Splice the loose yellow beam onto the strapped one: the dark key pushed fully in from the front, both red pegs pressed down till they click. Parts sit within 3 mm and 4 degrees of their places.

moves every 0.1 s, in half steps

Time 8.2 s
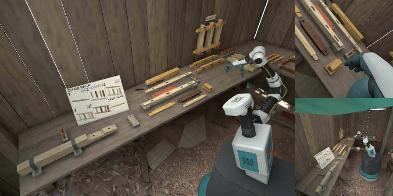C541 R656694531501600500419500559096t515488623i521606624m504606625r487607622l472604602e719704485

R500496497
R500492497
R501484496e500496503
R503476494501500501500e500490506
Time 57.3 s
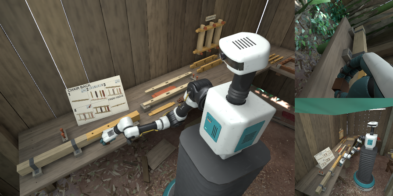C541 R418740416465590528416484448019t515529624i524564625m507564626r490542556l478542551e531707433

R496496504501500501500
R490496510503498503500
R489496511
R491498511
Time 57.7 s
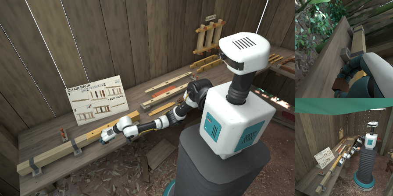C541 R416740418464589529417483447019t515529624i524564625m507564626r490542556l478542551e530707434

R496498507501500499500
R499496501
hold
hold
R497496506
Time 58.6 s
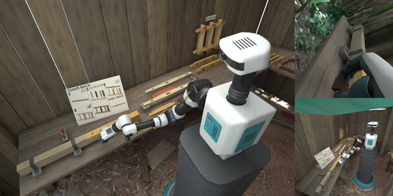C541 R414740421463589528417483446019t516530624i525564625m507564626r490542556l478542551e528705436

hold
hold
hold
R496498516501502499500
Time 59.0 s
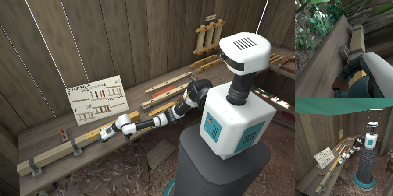C541 R413740421463589528417483446019t517530624i523564625m507564626r490543556l478542551e528705437

R493498524503504497500
R487498530
R486500531t502531487l500500499
R487500532
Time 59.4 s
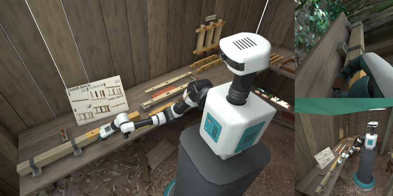C541 R411740425465589529417484447019t517530624i523564625m507564626r490543556l478542551e525703439

R487498532
R487498530
R489500528
R493500521
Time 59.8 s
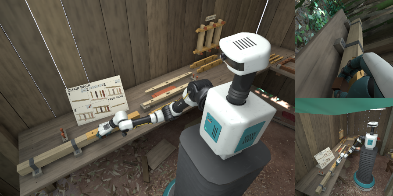C541 R408740430465589529417484447019t517530624i523564625m507564626r490543556l478542550e523701441

hold
Rt500531487i499483494
hold
hold
R503500506t499516495i498491498m499490497
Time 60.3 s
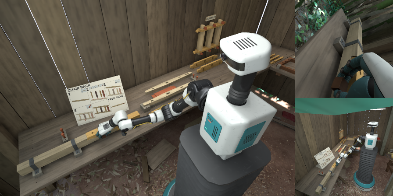C541 R408740430465589529417484447019t518530624i524564625m507564626r490543556l478542550e523701441

R506500500t499500500i499500500m500499500
Rt500498500i499502500m500502500
R504502501500500500500t500496500i499504500m500504500
Rt499491500i500508500m500509499r500499502l500499501
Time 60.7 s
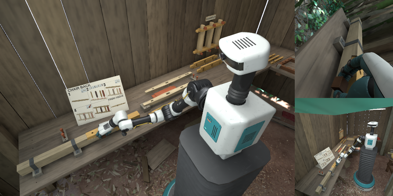C541 R408740431465589530416484447024t518528624i523567626m507567626r490543556l478542550e523701441

R504496499i500509499m499509498r500498505l501498505
R507480493t498494500r500499504l501499504
R507460487i500501500m499502500r500497504l501498504
R510444484t499500500i500498500m500499500r500498504l501499504
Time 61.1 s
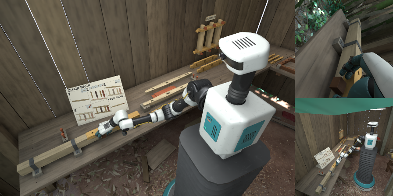C541 R409738430465589529417484447041t516520624i523576625m507576624r490542560l478540554e524701442

R510432482m500498501
R506418472497498497500m500498500l500501503
R497414458496496493500r500500502l500500502
R473438436490494484500t499500500
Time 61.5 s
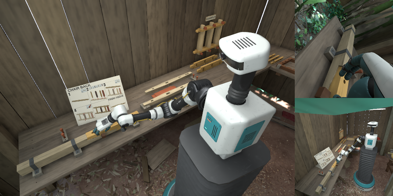C541 R410724426465590528417485447039t516520624i523574625m507574625r490540564l479539558e521699443

R452474415483490477500
R444492398479486473500r500501501
R448494394482484473500
R457492391485484476500
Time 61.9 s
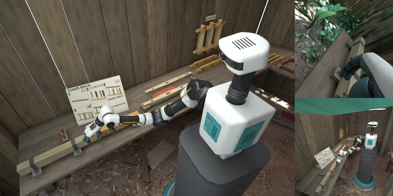C541 R400719405481597514420493441038t515520624i523573625m507574625r490540566l479539559e503696423

R465492391485484479500
R473494400487486482500
R479494411489486483500
R485494428493490487500
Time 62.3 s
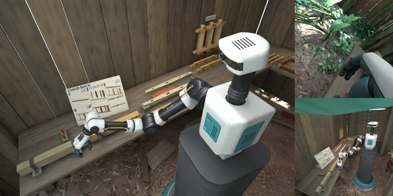C541 R395719384495600504426499433038t515520624i523573625m507574625r490540566l479539559e491686406

R492494446494492491500
R497496472
R501496490499500499500
hold
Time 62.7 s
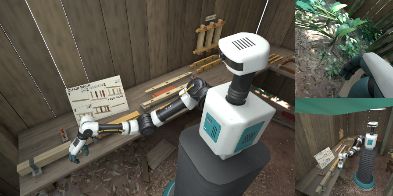C541 R393719377499600501428500431038t515520624i523573625m507574625r490540566l479539559e487681401

hold
hold
hold
hold
B503500498
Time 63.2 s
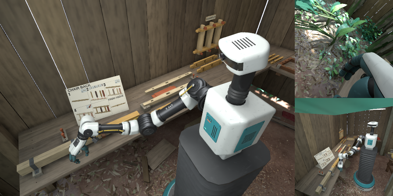C541 R393719377500600501428500431038t515520624i523573625m507574625r490540566l479539559e488681401

R503496500 B509499494
B515497489
B521496485
B527495482
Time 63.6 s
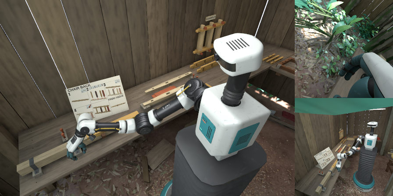C541 R388719381499600501426500433038t515520624i523573625m507574625r490540566l479539559e483681402

B531494479
B536493475
B539492472
B542491470
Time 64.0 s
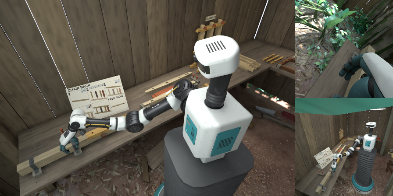C541 R372719394500600501420500440038t515520624i523573625m507574625r490540566l479539559e470681406

B543491470
B545491469
B545491468
B545491468
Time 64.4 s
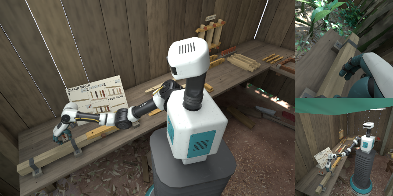C541 R357719407500600501415500447038t515520624i523573625m507574625r490540566l479539559e455681412

B543491469
B540492472
B538493474
B534493476
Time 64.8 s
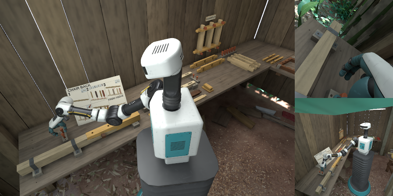C541 R342719425500600501411500455038t515520624i523573625m507574625r490540566l479539559e441682420

B530494479
B524495483
B519497487
B513498491
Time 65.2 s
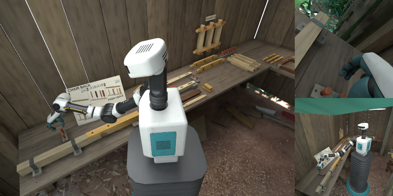C541 R335719434500600501409500460038t515520624i523573625m507574625r490540566l479539559e433682425

B507499495
hold
hold
hold
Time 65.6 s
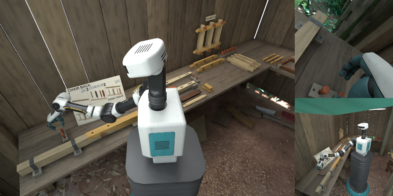C541 R335719435500600501408500460038t515520624i523573625m507574625r490540566l479539559e432682426

hold
hold
R501520496t500503500m500499500
R504542493t501513498i500495500m500494499r500500498l500501498
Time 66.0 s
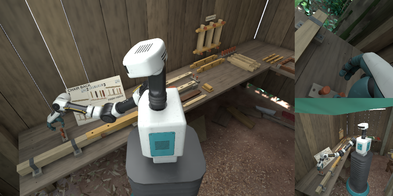C541 R335720435500600501408500460038t515521624i523573625m507573625r490540566l479539559e432682425

R507562493t501505499i500498500m500497499r500499500l500501500
R504560496499502501500t501515497i500492499m499492498r500500498l501501498
R504554496t499494501i500501500m500502501r500500501l501500501
R503542497500500500500
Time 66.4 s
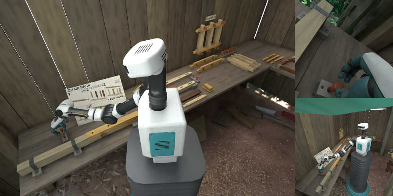C541 R335734434500600500408500461024t515530623i523569625m506568624r490540565l479540558e433684424

R503524497
hold
hold
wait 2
Rt501506500i500496500m500494500
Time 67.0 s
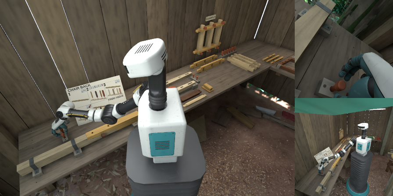C541 R336737434500600500408500460034t514523624i523571625m506571625r490540566l479539559e433683424

Rt501512500i500490500m500488500
Ri500490501m500488500
Rt500509500i500490500m500494499
Rt500497500i500495500m500499499
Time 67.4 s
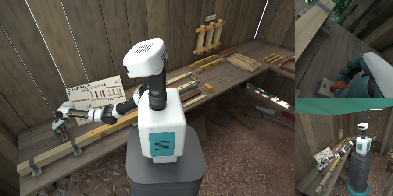C541 R336737434500600500408500460015t515532624i523563626m507561626r490540566l479539559e433683424

Rt500503499i500498499m500497499
Rt501512496i499496498m499493498r500500498l500500498
Rt502517495i499495498m499492497r500500497
R501492499l501500497
